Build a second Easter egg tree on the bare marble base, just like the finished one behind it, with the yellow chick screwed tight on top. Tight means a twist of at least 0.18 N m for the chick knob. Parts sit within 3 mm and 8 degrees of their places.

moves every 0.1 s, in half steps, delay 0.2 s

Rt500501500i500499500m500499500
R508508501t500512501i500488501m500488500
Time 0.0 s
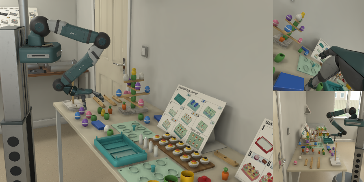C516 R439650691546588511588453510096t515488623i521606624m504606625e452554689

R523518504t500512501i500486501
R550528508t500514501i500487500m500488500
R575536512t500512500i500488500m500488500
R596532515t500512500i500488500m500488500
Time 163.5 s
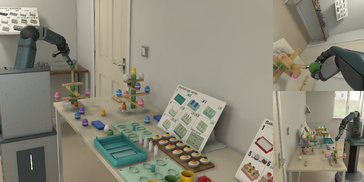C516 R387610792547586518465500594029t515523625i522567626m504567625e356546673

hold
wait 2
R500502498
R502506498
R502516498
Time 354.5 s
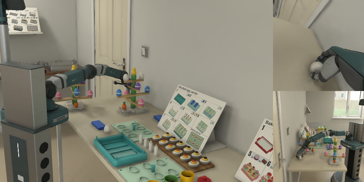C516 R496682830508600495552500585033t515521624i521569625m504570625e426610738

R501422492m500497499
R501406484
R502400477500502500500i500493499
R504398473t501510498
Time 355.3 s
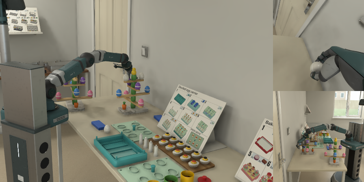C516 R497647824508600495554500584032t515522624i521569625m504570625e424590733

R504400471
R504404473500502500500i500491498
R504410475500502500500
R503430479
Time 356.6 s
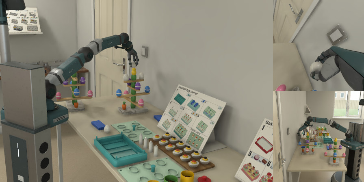C516 R498611814507600495558500582032t515522624i522569625m504570625e423580727

B459500500
B450500500
B442500500
R497498496 B437500499
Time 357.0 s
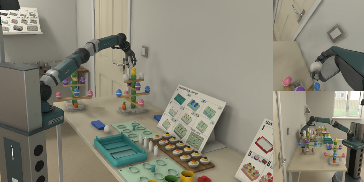C516 R492611804507600495558500582032t515522624i522569625m504570625e417581717

B434500499
B435500500
B438500500
B444500500
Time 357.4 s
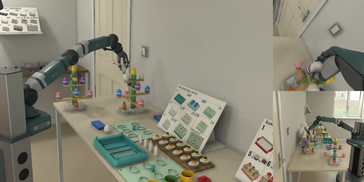C516 R478611781507600495558500581032t515522624i522569625m504570625e403581694

B451500500
B461500500
B473500499
B485500500
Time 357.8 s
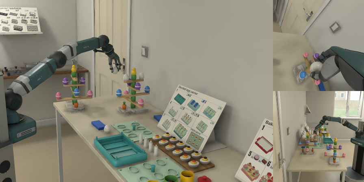C516 R465611760507600495558500582032t515522624i522569625m504570625e390581674

Rt502512497i499491498m501497499 B497500503
B505500514
B511500528
R496500503 B516501543
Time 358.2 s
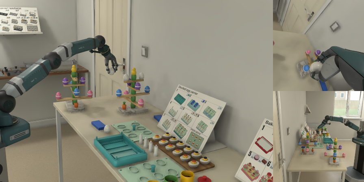C516 R461611754507600495558500582032t515522624i522569625m504570625e386580667

B520501555
R499500504 B523501565
B525502570
R498500500 B527502574
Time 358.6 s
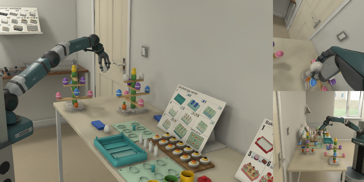C516 R445611775508600496548500588032t516522624i521569625m504570625e381580679

B527502573
B525502568
B522501561
B519501551
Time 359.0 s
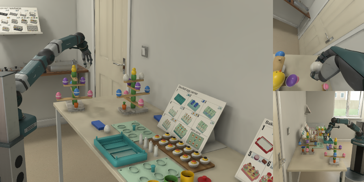C516 R409611806508600498528500596032t516522624i521569625m504570625e367581698

R502500500 B514501540
R502500500 B509501526
R504498497 B504500511
R504498497
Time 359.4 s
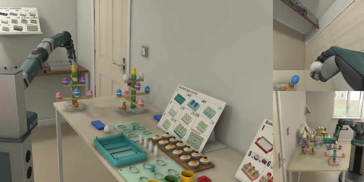C516 R380612823509600499512500599032t516522624i521569625m504570625e355581710

hold
hold
hold
R506504489
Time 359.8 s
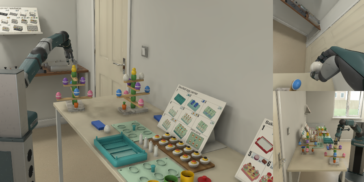C516 R377611824509600499511500599032t516522624i521569625m504570625e354581712

R512510474500502500500
R521516452500506500500
R526524437500506500500
R529526429500508500500
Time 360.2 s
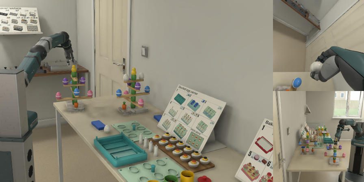C516 R378613822509600499511500599032t516522624i521569625m504570625e354575708

R530526431500508500500
R524522446498506500500
R517514465498504500500
R509506482
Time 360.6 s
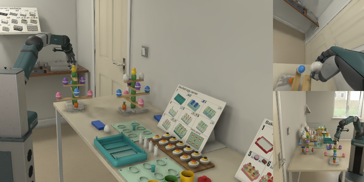C516 R384618808509600500517499599032t516522624i521569625m504570625e354561694

hold
hold
hold
R500506502
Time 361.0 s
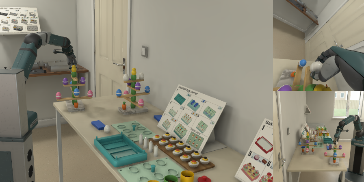C516 R386620803509600499518500598032t516522624i521569625m504570625e354558691

R502510502
R502514500
R500518500
R500518500
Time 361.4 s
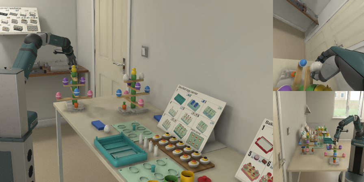C516 R386621803509600498518500598032t516522624i521569625m504570625e354558691

R500516500
hold
R500502500
hold
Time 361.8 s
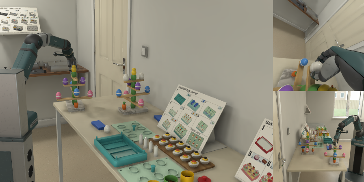C516 R386625803509600498518500598032t516522624i521569625m504570625e354558692

hold
Rt500506499i499495499m500498500
R500498500t499500500i500499500m500499500
Rt500498500i500502500m500502500
Rt500496500i500504500m500505500
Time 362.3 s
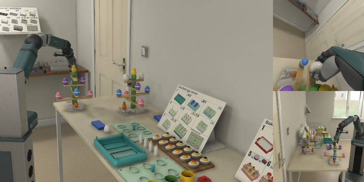C516 R386625803509600498518500598032t516522624i521569625m504570625e354558692

Rt500493500i500510500m500509500
R498498500i500508500
R490486502t500497500m500504500
R484468501500498500500
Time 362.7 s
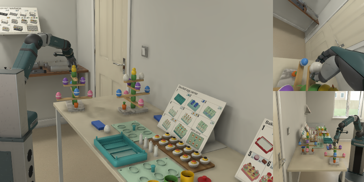C516 R386625803509600498518500598045t515516624i521577626m504577625e354558692

R481452495502498500500m500501500
R483442484504502501500
R497434458507508503500
R516430433509516505500
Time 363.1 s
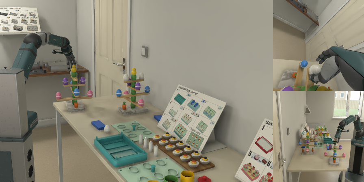C516 R384619803509600499517499598050t515514624i521579626m504579625e353557690

R531440414509522507500
R542458406509526507500
R552486405507526507500
R560508405505526505500
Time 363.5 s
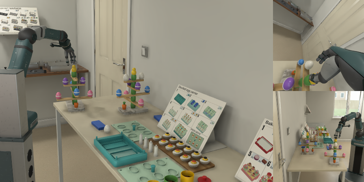C516 R386605791505600505528494596050t515514624i521579626m504580625e350548676

R563528411503524504500
R563542415501522504500
R564552417499522504500
R564556417498522502500
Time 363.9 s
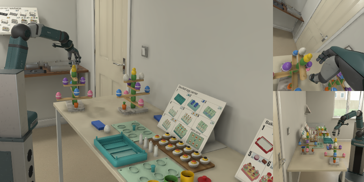C516 R397605771503600510545490589050t515514624i521579626m504580625e348542660

R562556417498522502500
R560556418499524504500
R560556416499524504500
R559558414498524502500
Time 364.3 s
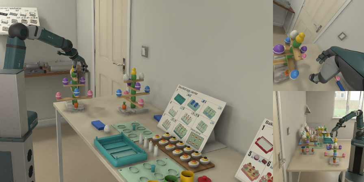C516 R409617754502600509560492580050t515514624i521579626m504580625e347541654

R557556414500524502500
R557556414500524502500
R559556414498524502500
R559556414498524502500
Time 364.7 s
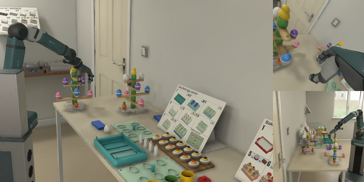C516 R421629737500600509573493568050t515514624i521579626m504580625e348541651

R559556414498524502500
R557558414498524502500
R559558414498524502500
R559558414498524502500
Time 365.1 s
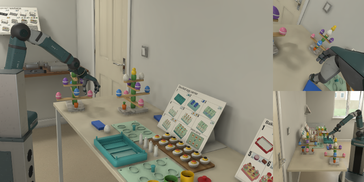C516 R432641720500600509584495554050t515514624i521579626m504580625e352541651

R559556414498524500500
R557558412498524500500
R557558412498524502500
R557556412498524502500
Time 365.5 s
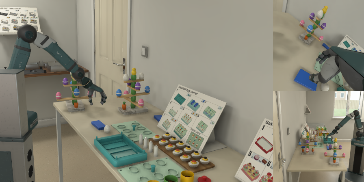C516 R444653703500600509593497538050t515514624i521579626m504580625e361543653

R557554414500524502500
R554552419500522502500
R543542437500516500500
R529528455500510500500
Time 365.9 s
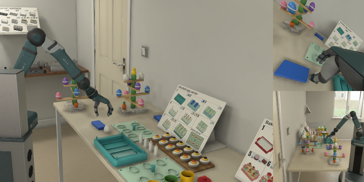C516 R455665685499600509598499521050t515514624i521579626m504580625e373548652

R516514473500506500500
hold
hold
hold
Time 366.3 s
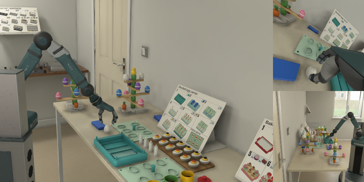C516 R462672676499600509599500512050t515514624i521579626m504580625e380551651

R500516500
R498532500
R498538500
R498536500t500505500i500495500m500495500
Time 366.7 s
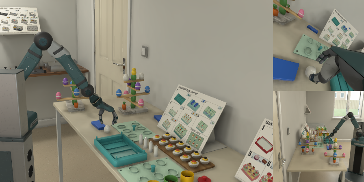C516 R462673675499600509599500511050t515514624i521579626m504580625e381552651

R498532500
R498528500t500505500i500494500m500495500
R500516500t500504500i500494500m500495500
Rt500504500i500494500m500495500
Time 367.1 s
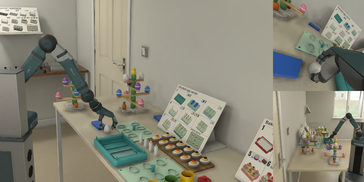C516 R461681675499600509599500512043t516517624i521576626m504576625e386555652

R500500500i500494500m500495500
Rt499499500i500499500m500495500
Rt500502500i500497499m500499500
Rt500508499i500495499
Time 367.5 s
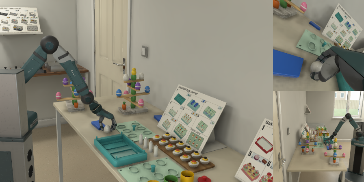C516 R461683675499600509599500512034t516520624i521570626m504570625e388556652

R500496500t501511498i500494498m500499499
R500480500
R497462505500498500500t501510499i499493499m500496499
R485446521500494500500t501510498i499492499
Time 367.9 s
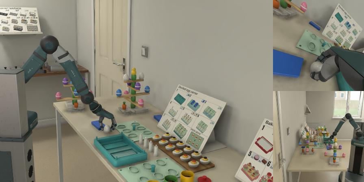C516 R461682675499600509599500512033t515521624i522569625m504570625e387556652

R474438543500488500500
R462440565500484500500t501511498
R452448579500480500500t501512498i500492498
R447450585500478500500i500491498m500496499
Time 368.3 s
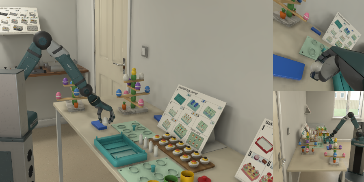C516 R458671681499600509598500517032t515521624i521569626m504569625e379551652

R445450590500476502500t501514497
R443450590500476502500
R445448590500476500500
R445448590500476500500i499490497
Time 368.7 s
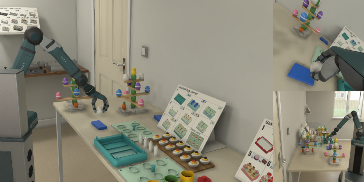C516 R446660698497600508594500533032t515522624i522568626m504569625e367546654

R443450590500478502500
R442450592500478502500
R442450592502476500500
R442450592502476500500
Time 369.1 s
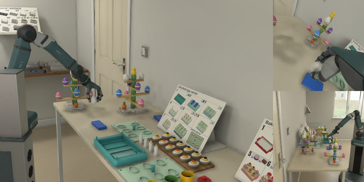C516 R435649716496600507587500549032t515522624i521568625m504569625e358543654

R442450592500478502500
R442452592500478502500
R442452592500478500500
R442452592502478500500
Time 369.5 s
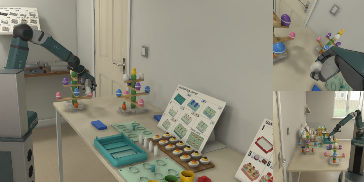C516 R424638734495600507578500563032t515522624i521568625m504569625e353542655

R440452593502478500500
R439454591500480502500
R439454591500480502500
R441462588500480500500
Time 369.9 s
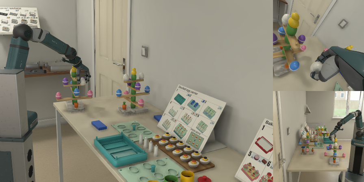C516 R412628753494600506566500575032t515522624i521568625m504569625e351542658

R444472584502482500500
R454484568502488500500
R467492548502492502500
R479498524
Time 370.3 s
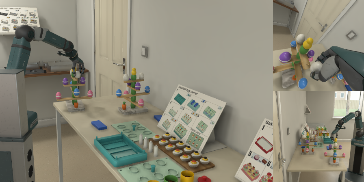C516 R401621770493600505556500583032t515522624i521568625m504569625e352544665

R491500507500498500500
hold
hold
hold
